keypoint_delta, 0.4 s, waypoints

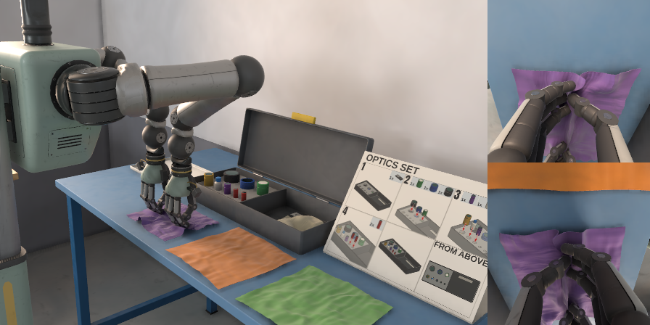R -170 622 1383, 0 100 -1, -75 -1 -66, 0, tips 0 -6 145, 23 -2 144, 0 10 148, -23 1 145. L -263 623 1492, 0 100 0, 76 0 65, 0, tips 0 7 144, 23 1 144, 0 -9 147, -23 -1 146. Base. Camera 647, 1 30 95, 100 -2 0

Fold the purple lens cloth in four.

R502475501t500511495i500500500m500490496r500497499 L501475501t500489495i500501500m500508497r500505498 B500500500
